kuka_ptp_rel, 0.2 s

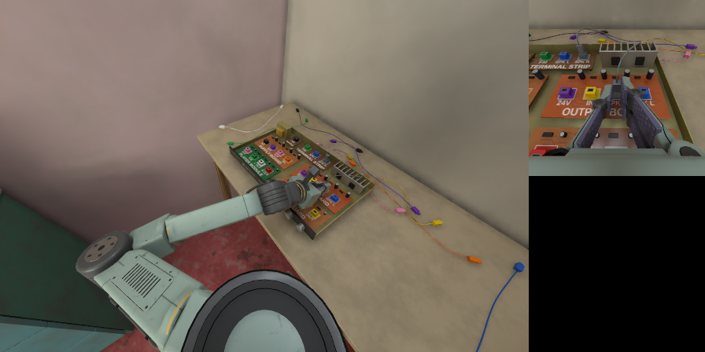R joints -71 73 99 145 135 45 -31, 629 -187 50, 54 -68 -50, -79 -61 -2, 12. Torso joints 619. Base. Camera 233 1 547, 67 0 -75, 0 -100 0

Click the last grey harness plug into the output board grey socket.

PTP_REL {A1 0.51, A2 -0.07, A3 0.52, A4 -0.55, A5 0.07, A6 0.25, A7 0.17}
GRIP(0.1)
